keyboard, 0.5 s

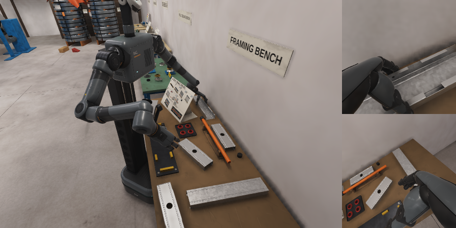R -34 575 645, -1 63 78, 74 53 -41, 96, tips 17 -13 122, 29 106 123, 6 107 125, -18 107 121. L 281 947 1528, 0 94 -35, -97 -8 -22, 86, tips 17 5 124, 28 -98 125, 6 -98 125, -17 -98 121. Base. Camera 984, -2 57 82, 100 3 0

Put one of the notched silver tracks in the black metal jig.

L> r55 s1 x15 ring 0 1 0
